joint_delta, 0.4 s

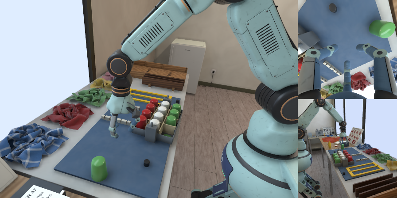R joints -11 26 103 -3 43 -12, 468 93 926, 0 0 -100, 91 41 0, 52, tips 0 -34 147, 30 17 147, -30 17 146. Torso joints 271. Base. Camera 265 562 1331, 20 -86 -47, -96 -26 8

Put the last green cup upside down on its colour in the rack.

R409559405486539679499i499500500m500500500 B500500500
